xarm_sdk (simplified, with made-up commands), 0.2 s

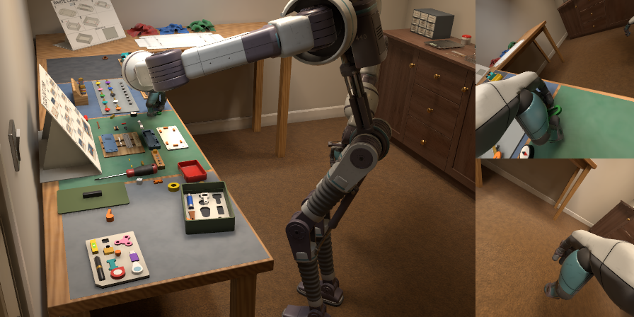R 74 -415 514, 0 -1 -100, 50 -86 1, 60, tips 21 18 153, 30 98 155, 6 98 154. L 739 105 849, 1 1 -100, -12 99 1, 17, tips 24 -32 133, 26 -84 134, 9 -54 93. Base. Camera -431 1791 1676, 38 -81 -45, -90 -43 2
right.set_servo_cartesian([73.6, -415.5, 514.5, 179.5, 0.2, 30.1])
right.set_gripper_position(427)
right.move_thumb(21.5, 17.9, 153.1)
right.move_index(29.7, 98.0, 154.7)
right.move_middle(5.9, 98.3, 154.2)
left.set_servo_cartesian([738.5, 104.8, 848.6, 179.6, 0.4, -172.8])
left.set_gripper_position(120)
left.move_thumb(23.8, -31.9, 133.0)
left.move_index(25.6, -84.4, 134.1)
left.move_middle(8.6, -53.9, 92.8)
base.move(0.0, 0.0, 0.0)

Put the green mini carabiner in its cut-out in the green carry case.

right.set_servo_cartesian([74.3, -415.4, 514.9, 179.5, 0.2, 30.1])
right.set_gripper_position(429)
right.move_thumb(22.1, 17.6, 153.1)
right.move_index(29.7, 98.1, 154.7)
right.move_middle(5.9, 98.4, 154.3)
left.set_servo_cartesian([737.7, 106.1, 847.6, 179.4, 0.4, -172.9])
left.set_gripper_position(117)
left.move_thumb(24.8, -32.9, 133.0)
left.move_index(25.3, -85.1, 135.0)
left.move_middle(8.7, -53.9, 92.2)
base.move(0.0, 0.1, 0.0)
